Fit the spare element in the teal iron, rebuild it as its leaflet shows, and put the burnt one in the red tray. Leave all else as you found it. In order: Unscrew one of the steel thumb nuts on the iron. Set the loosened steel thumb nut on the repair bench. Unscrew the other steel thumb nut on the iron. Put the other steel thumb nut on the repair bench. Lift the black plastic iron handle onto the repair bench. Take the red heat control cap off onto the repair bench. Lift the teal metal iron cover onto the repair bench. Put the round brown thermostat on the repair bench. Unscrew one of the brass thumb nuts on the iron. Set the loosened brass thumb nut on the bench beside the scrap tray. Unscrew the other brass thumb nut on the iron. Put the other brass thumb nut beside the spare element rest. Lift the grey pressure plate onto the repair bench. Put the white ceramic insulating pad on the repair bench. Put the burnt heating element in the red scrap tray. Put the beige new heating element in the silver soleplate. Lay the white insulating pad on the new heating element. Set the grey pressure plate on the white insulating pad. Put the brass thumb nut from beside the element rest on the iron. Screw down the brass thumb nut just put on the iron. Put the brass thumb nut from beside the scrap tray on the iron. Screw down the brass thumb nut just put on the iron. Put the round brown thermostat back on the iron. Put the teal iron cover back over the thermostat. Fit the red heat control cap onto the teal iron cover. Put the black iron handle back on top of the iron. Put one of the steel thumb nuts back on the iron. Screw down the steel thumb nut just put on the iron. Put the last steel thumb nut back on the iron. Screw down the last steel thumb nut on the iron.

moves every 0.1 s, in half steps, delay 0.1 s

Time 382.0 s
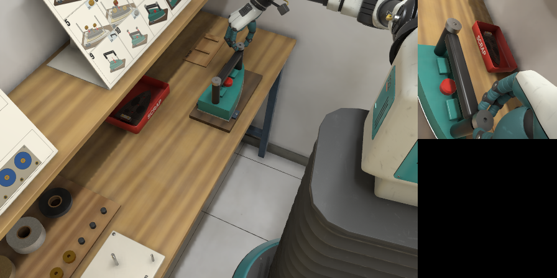C553 R532721515500600500407500464022t516529624i524565625m506566625r489542556l478542551e618661480

R501498498501526498500
R502498497501554498500
R502498497502570501500
R502498497502570501500
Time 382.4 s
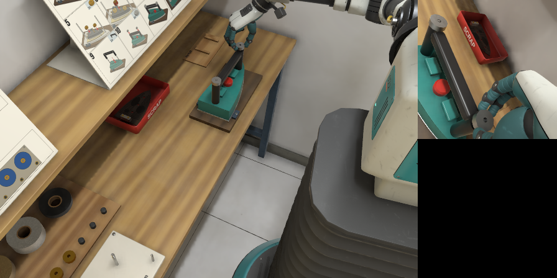C553 R532721515501600500400501492022t516530624i524565625m506566625r489542556l478542551e625657480

R501498496500568500500
R500498497500566500500i499494499m500491497r500501500
R500496497502548501500
hold
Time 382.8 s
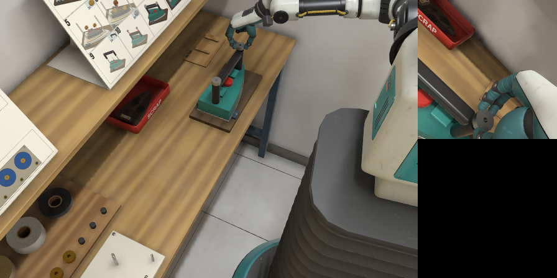C553 R532721514500600500406500533022t515530624i524566625m506567625r490543556l478542551e630659478

hold
hold
R498500499t501509498i499496499m499494498
R496504499t500501500i500499500m500499500
R494502501498500499500t500499500i500502500m500502500
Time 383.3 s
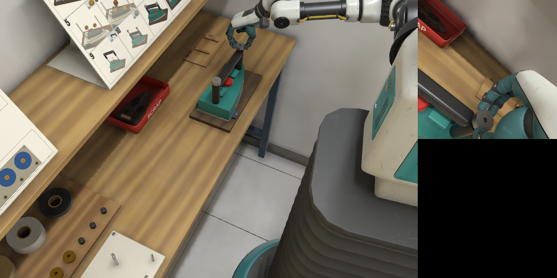C553 R532721514500600501406500535022t515529624i524565625m506566625r490543556l478542551e629661478

R493502502498500496500t500497499i500505500m501505500
R491500506497502490500t500493500i500509500m500509500r500499501l500499501
R488500503495502486500t499483500i500515500m500514500r500500503l501497503
R489502502493500482500t499483500r500499504l500499504
